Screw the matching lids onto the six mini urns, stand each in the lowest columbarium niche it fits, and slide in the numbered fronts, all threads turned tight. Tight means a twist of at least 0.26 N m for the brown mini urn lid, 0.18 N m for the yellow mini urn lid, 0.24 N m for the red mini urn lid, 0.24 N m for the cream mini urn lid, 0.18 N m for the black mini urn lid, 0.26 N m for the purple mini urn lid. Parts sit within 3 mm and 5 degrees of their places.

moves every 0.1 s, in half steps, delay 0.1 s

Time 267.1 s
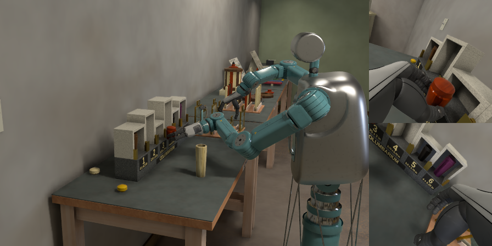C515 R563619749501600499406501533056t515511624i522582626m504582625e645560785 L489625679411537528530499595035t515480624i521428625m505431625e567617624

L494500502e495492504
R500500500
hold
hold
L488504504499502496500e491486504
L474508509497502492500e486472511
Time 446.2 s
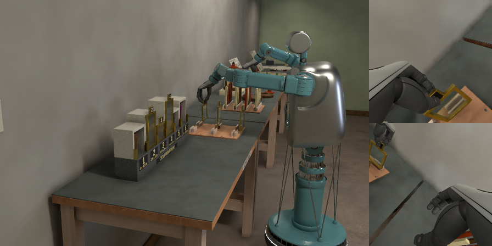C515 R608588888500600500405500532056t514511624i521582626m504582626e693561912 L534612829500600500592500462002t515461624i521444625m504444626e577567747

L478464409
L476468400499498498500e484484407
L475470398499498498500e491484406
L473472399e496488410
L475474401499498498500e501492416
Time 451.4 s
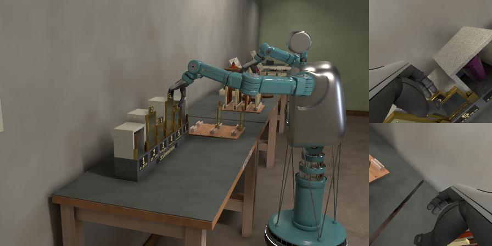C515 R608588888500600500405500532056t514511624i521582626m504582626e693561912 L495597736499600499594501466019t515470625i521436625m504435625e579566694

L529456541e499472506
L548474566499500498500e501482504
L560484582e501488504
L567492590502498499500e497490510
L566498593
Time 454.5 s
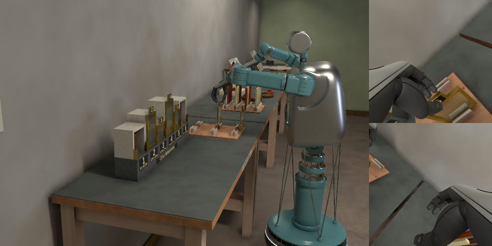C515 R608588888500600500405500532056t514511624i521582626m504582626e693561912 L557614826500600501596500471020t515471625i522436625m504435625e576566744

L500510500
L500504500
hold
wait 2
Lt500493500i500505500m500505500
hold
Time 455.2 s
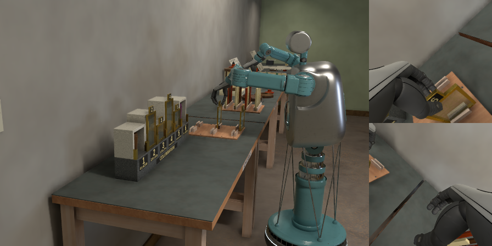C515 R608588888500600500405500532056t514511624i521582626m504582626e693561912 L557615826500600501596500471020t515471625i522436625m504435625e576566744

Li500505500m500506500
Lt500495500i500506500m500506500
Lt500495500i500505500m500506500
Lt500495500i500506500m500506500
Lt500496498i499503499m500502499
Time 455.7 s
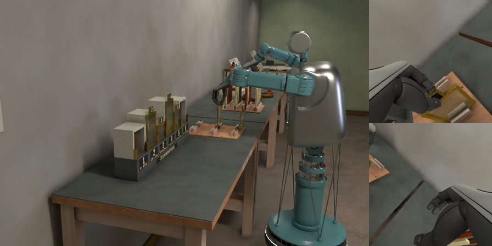C515 R608588888500600500405500532056t514511624i521582626m504582626e693561912 L557615826500600501596500471005t515463625i522443626m504443626e576566744

L500498500t501489495i499506497m501503497
L500488500t502482493i499509496m501504497
L500472500t502481493i499510496m501505497
L499456498t502483494e503470500
L496446495i499511496
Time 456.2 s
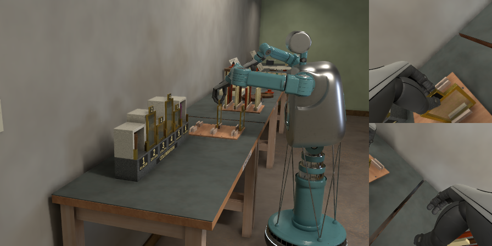C515 R608588888500600500405500532056t514511624i521582626m504582626e693561912 L557611826500600501596500471002t515461624i521444625m504444625e576563744

L486446478
L472452461m500506497
L458460439
L446466423
L441468417500502500500e492488420
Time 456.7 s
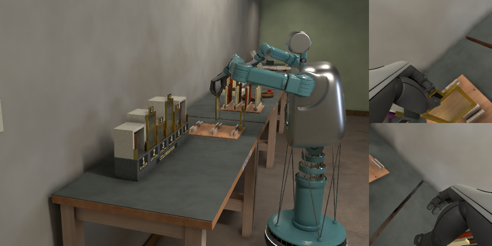C515 R608588888500600500405500532056t514511624i521582626m504582626e693562912 L551599816500600501596500471002t515461624i521444626m504444625e575559732

L441468417e497486424
L444468417
L444468417
L441468417
L441468417
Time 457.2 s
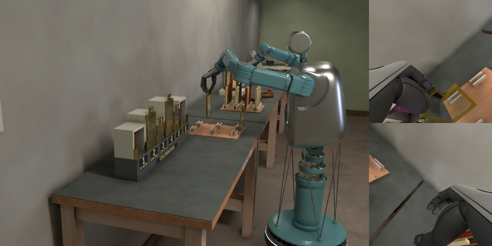C515 R608588888500600500405500532056t514511624i521582626m504582626e693561912 L535591794500600501595500470002t515461624i521444626m504444625e575557713

L441468417
L441466417e512494450
L442468418500502500500e511492459
L444468420e512494463
L444472424e509498473
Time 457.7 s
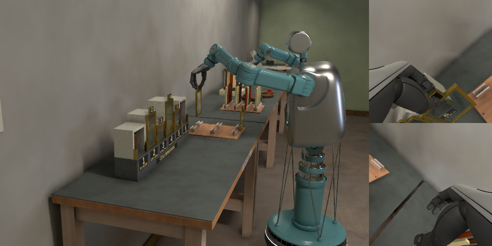C515 R608588888500600500405500532056t514511624i521582626m504582626e693562912 L520583771500600501595500469002t515461624i521444626m504444625e578556701

L449476436e505498486
L460488460498500501500e500498500
L471498485e496498511
L484500499e497498510
hold
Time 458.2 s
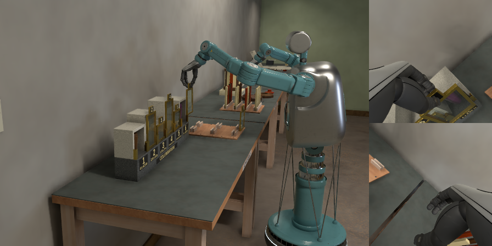C515 R608588888500600500405500532056t514511624i521582626m504582626e693561912 L510579760500600500595500469002t515461624i521444626m504444625e578556701

hold
hold
hold
L494500502502500503500
L491502504506502508500
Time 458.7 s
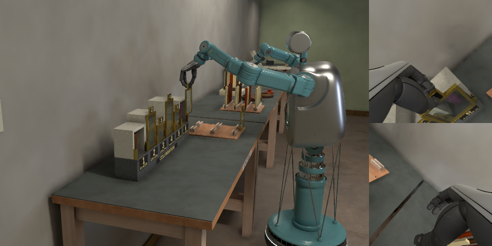C515 R608588888500600500405500532056t514511624i521582626m504582626e693561912 L509579760500600501595501469002t515461624i521444626m504444625e578556701

L485506507507502510500
L479508506509502511500
L481512505
L488516504
L494520505
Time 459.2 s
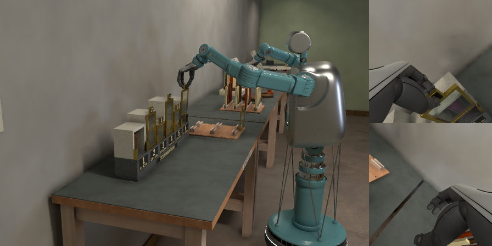C515 R608588888500600500405500532056t514511624i521582626m504582626e693561912 L505582762492600506594509468002t515461624i521444626m504444625e578559700

L497522502
L497528500498500497500
L496534501497500492500
L495536504497500490500
L494534502497500490500
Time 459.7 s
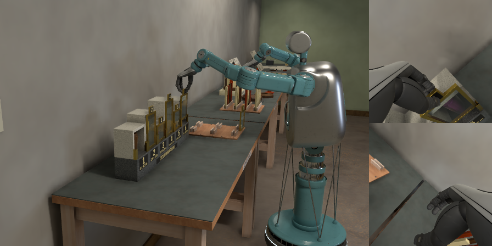C515 R608588888500600500405500532056t514511624i521582626m504582626e693561912 L504589762496600505594505467002t515461624i521444626m504444625e577562701

L497526500497500492500
L500516500
L500508500t501484494i499511495m500505498
hold
hold
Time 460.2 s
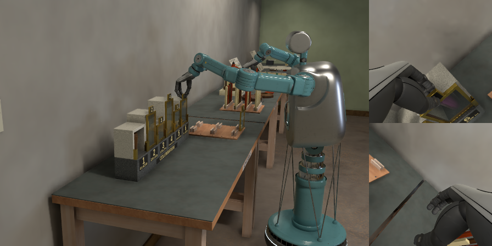C515 R608588888500600500405500532056t514511624i521582626m504582626e693561912 L503594762500600503595501467002t515461624i521444625m504444625e576564703

L500504500t501488496i500509497m500504499
Lt500496499i500503499m500501500
L500504500500498500500t500501500i500499500m500499500
Lt500501500
Lt500502500i500498500m500498500
L500500500t500502500i500498500m500497500
L500486500t500506500i500494500m500494500
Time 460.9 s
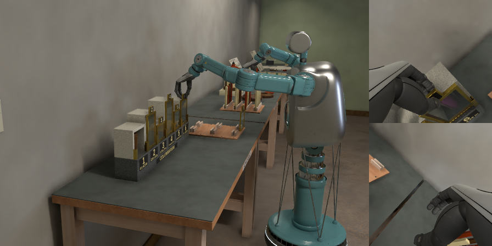C515 R608588888500600500405500532056t514511624i521582626m504582626e693561912 L503594762500600503595501468008t515464625i521442625m504441625e576564703

L500470500500502500500t500507500i500494500m500494500
L505454504e502470509
L516446508
L540458520
L564480534500502500500
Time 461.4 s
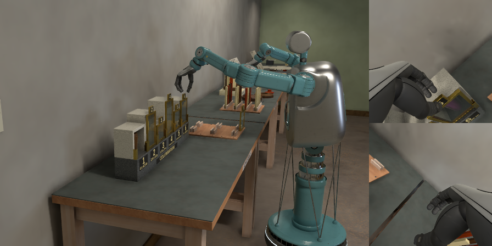C515 R608588888500600500405500532056t514511624i521582626m504582626e693561912 L507584764500600503595501467020t515471624i521436625m504435625e577558703

L580500545
L590512552500502500500
L591522556500504500500
L589528558e498500507
L589534558e497498512
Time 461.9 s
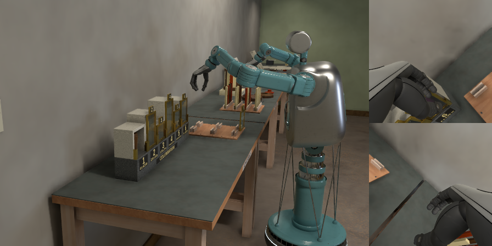C515 R608588888500600500405500532056t514511624i521582626m504582626e693561912 L530587778499600503594502465020t515471624i521436625m504435625e578558701

L587536557500502500500
L585538556500504500500
L587542554
L587542554
L589540553e491504550
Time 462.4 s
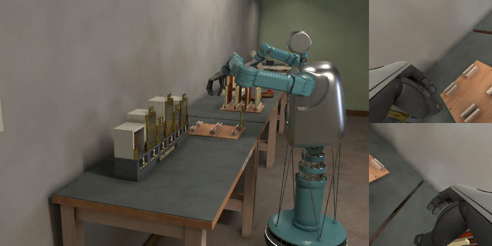C515 R608588888501600500405500532056t514511624i521582626m504582626e693561912 L552598793499600503593502464020t515471624i521436625m504435625e575560709

L587538552499502498500e493498560
L589536550
L592534548499500498500
L594530547
L591526543497500500500
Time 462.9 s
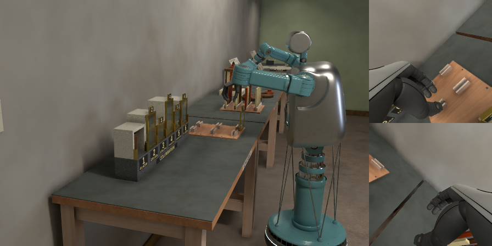C515 R608588888500600500405500532056t514511624i521582626m504582626e693561912 L576607807499600502593501463020t515471624i521436625m504435625e574561727

L585524538496500498500
L563518530
L539512518e509496538
L518504507
L507500502
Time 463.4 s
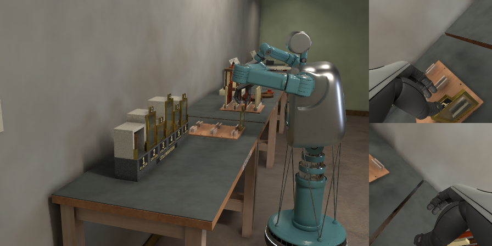C515 R608588888500600500405500532056t514511624i521582626m504582626e693562912 L591611813500600500593500463020t515471624i521436625m504435625e576561741

hold
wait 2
L497508500
L497518500498498501500
L498530501
L501536502
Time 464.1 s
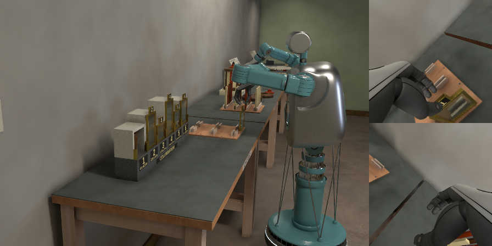C515 R608588888500600500405500532056t514511624i521582626m504582626e693562912 L591613813500600500593500464020t515471624i521436625m504435625e576562741

L500532500
L500522500
L500512500
L500504500
hold
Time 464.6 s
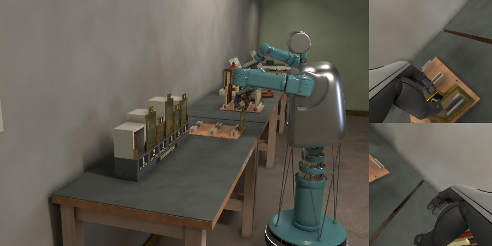C515 R608588888500600500405500532056t514511624i521582626m504582626e693562912 L591620814500600500593500464020t515471624i521436625m504435625e576566742

hold
Lt500494500i500505500m500505500
hold
L500500500500498500500t500494500i500505500m500506500
Lt500495500i500506500m500506500
Lt500495500i500505500m500506500
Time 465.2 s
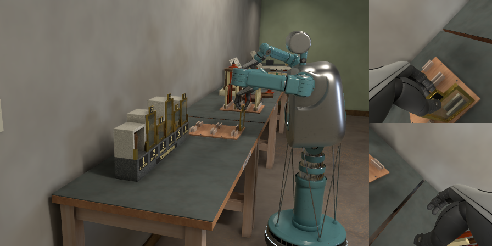C515 R608588888500600500405500532056t514511624i521582626m504582626e693562912 L591620814500600500594500465009t515465625i521441626m504441626e576566743

Lt500495500i500506500m500506500
Lt500498499i500502499m500501499
L500498500t501492497i500505498m500502498
L500488500t502485494i499508496m501504497
L500474500500502500500t502482493i499511495m501506497
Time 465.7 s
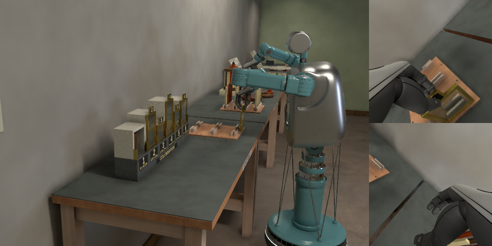C515 R608588888500600500405500532056t514511624i521582626m504582626e693562912 L591619814500600499594500465004t515463625i521445626m504444626e576565743

L500460500
L500450500m500507497
L500454500
L500464500
L500482500
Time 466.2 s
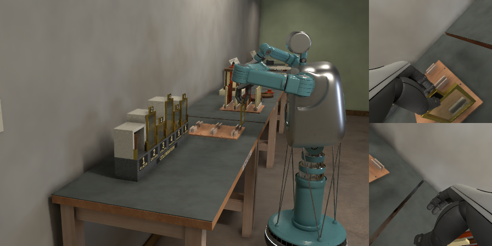C515 R608588888500600500405500532056t514511624i521582626m504582626e693562912 L591609814500600500593500464002t515462624i521445625m504445625e576560742

hold
hold
B500501500
L500498500 B501506500
B502515500
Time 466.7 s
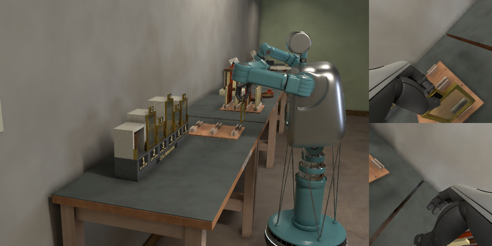C515 R608588888500600500405500532056t514511624i521582626m504582626e693562911 L591608813500600499593500464002t515462624i521445625m504445625e576560741

B503526500
B504536499
B505545499
B506553499
B506558499
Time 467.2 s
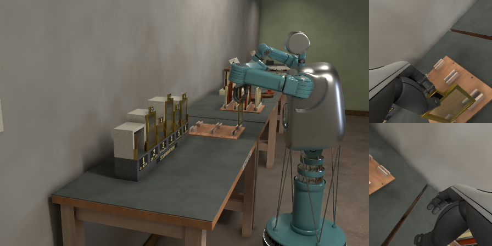C515 R600588871500600500405500532056t514511624i521582626m504582626e684562892 L583607797500600499593500464002t515462624i521445625m504445625e567560722

B507562499
B507564499
L500500500 B507565499
B507564499
B507561499
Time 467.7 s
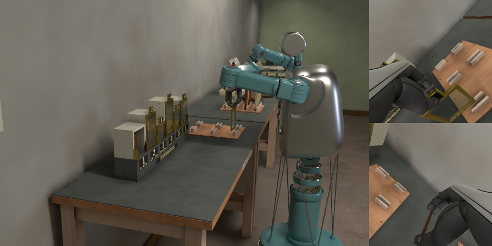C515 R586588839500600500405500532056t514511624i521582626m504582626e670562860 L569608765500600499593500463002t515462624i521445625m504445625e552560690

B506555500
B505549500
B505541499
B504532499
B502522500
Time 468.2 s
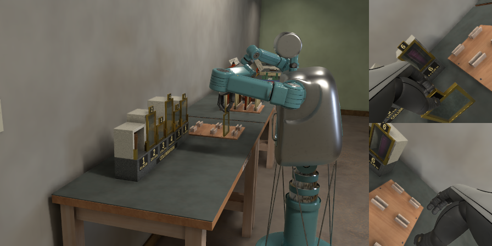C515 R575588813501600500406500533056t514511624i521582626m504582626e660562836 L557607739500600500593500463002t515462624i521445625m504445625e542560667

B501511500
hold
hold
hold
hold
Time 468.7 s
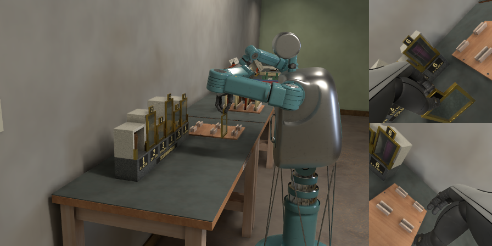C515 R573588810500600500406500533056t514511624i521582626m504582626e659562834 L555608736500600499593500463002t515462624i521445625m504445625e540560664

hold
hold
hold
L491496489
L481494475
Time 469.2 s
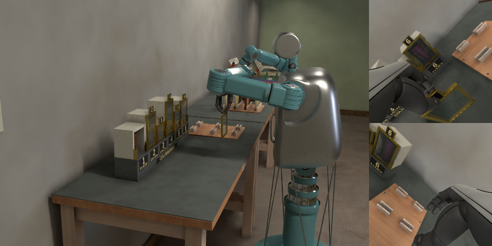C515 R573588810500600500406500533056t514511624i521582626m504582626e659562834 L555608736500600499593500463002t515462624i521445625m504445625e540560664

L462490454
L447488435
L438484422500498500500
L434484417e498500388
L431482417e506500387
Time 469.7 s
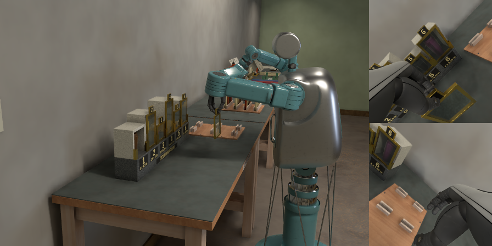C515 R573588810500600500405500533056t514511624i521582626m504582626e659562834 L543605720500600500593500464002t515462624i521445625m504445625e538561646

L431482417t501484494e515504391
L433482415500498500500e522504397
L433482415
L431480417498498501500
L431478417498498501500
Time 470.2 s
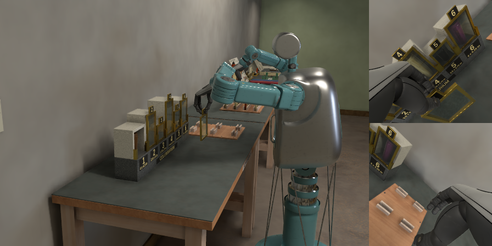C515 R573588810500600500405500533056t514511624i521582626m504582626e659562834 L523599695499600500594500465002t515462624i521445625m504445625e544562614

L433480415
L431480417500498500500
L431478417
L432478418500498500500e532504456
L432478418e529500463
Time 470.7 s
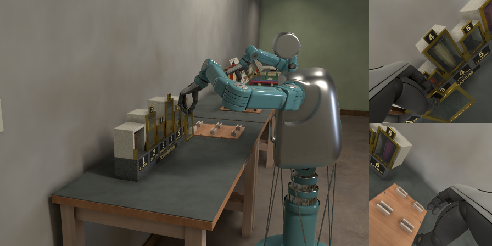C515 R573588810500600500406500533056t514511624i521582626m504582626e659562834 L506594673500600500594500466002t515462624i521445625m504445625e554565598

L431478417498498501500e524498472
L433478415498498501500
L433478415
L432478418500498500500
L432478418
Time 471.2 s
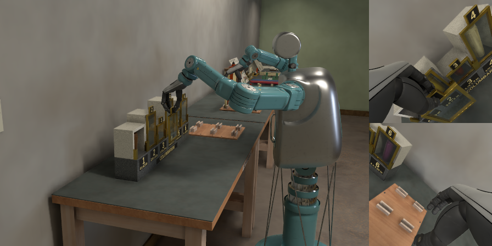C515 R573588810500600500406500533056t514511624i521582626m504582626e659561834 L488589650500600499595500468002t515462624i521445625m504445625e558565593

L432478418500498503500
L432478418
L435480421498498501500
L439482433e479480526
L451492459
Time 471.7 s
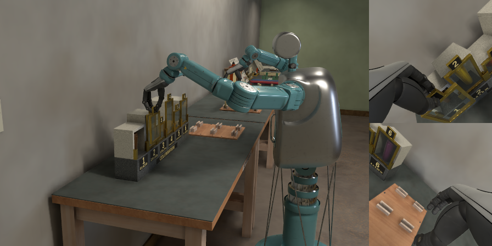C515 R573588810500600500406500533056t514511624i521582626m504582626e659561834 L472584631500600500595500469002t515462624i521445625m504445625e556564595

L465498484
L483502498
hold
L500498500
hold
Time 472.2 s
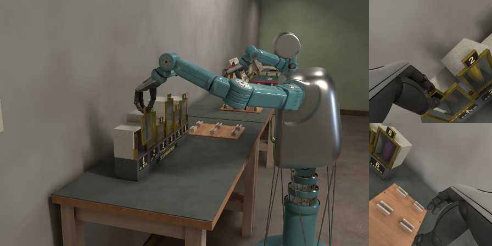C515 R573588810500600500406500533056t514511624i521582626m504582626e659562834 L466584627499600499595500469002t515462624i521445625m504445625e553562600

hold
hold
hold
L501498502
hold
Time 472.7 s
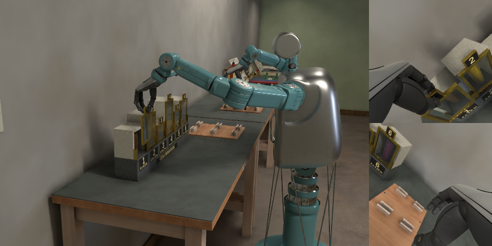C515 R573588810500600500406500533056t514511624i521582626m504582626e659562834 L466584627499600499595500469002t515462624i521445625m504445625e553562600

hold
hold
L494502502502500503500
L488504504504502509500
L482506506503502513500
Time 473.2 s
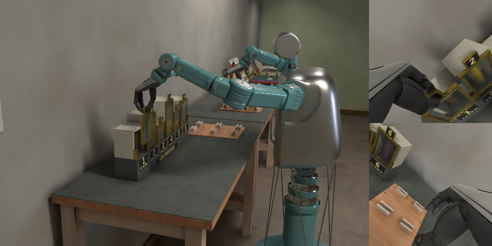C515 R573588810500600500406500533056t514511624i521582626m504582626e659562834 L465584628496600501595504469002t515462624i521445625m504445625e553563599

L480508507503502513500
L482512506502502509500
L485516504
L492520503
L497522502
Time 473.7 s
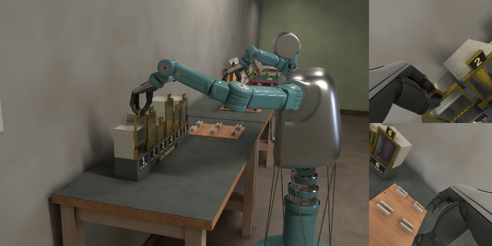C515 R573588810500600500406500533056t514511624i521582626m504582626e659562834 L461588629490600502594510467002t515462624i521445625m504445625e553565599

L498528501499500496500
L496532501498500491500
L494536502496500488500
L494534502495500486500
L497526502
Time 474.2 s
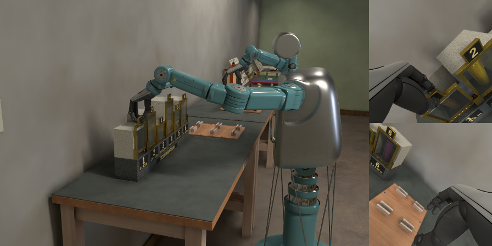C515 R573588810500600500406500533056t514511624i521582626m504582626e659562834 L460597629498600499594501467002t515462624i521445625m504445625e550567603

L498516501
L502508499
hold
hold
hold
L500504500t500492497i500505498m500504498
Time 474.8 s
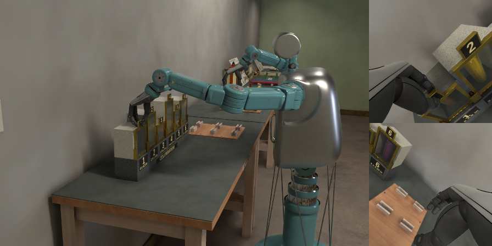C515 R573588810500600500406500533056t514511624i521582626m504582626e659562834 L460599630499600499594501467004t515463624i521444625m504445625e550568603

Lt500499500i500500501m500501500
Lt500501500i500499500m500499500
Lt500501500i500498500m500498500
Lt500502500i500498500m500497500
L500498500t500502500i500497500m500497500
L500484500t500507500i500491500m500492500
L500468500t501505500
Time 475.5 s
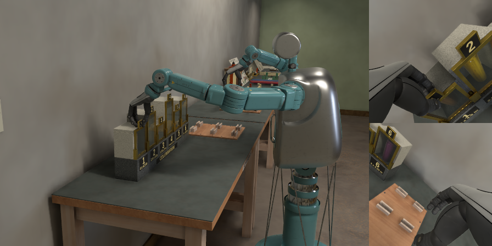C515 R573588810500600500406500533056t514511624i521582626m504582626e659562834 L460598630499600499594500467012t514467624i521440625m504440625e550567603

L506452498i500495500
L520444493i500499500m500499500
L549454482t500501500
L579470472e555498427
L594480465e568504421
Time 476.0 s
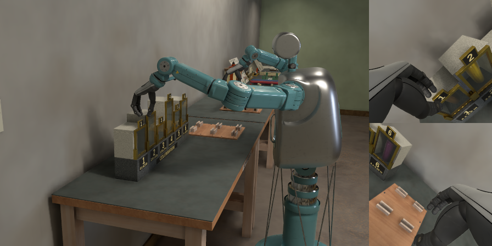C515 R573588810500600500405500533056t514511624i521582626m504582626e659562834 L469586626499600498594501467020t515471624i521435625m504435625e556564596

L594484468
L573486477
L549492485
L522496493500500497500
hold
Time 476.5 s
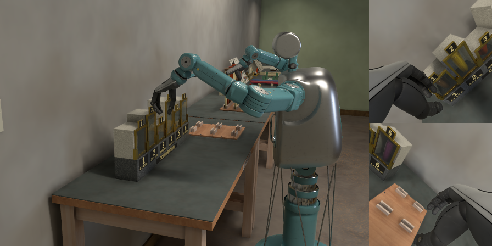C515 R573588810500600500406500533056t514511624i521582626m504582626e659561834 L486583621499600499595501467021t515471624i521435625m504435625e567566585

L500500500
hold
hold
hold
hold
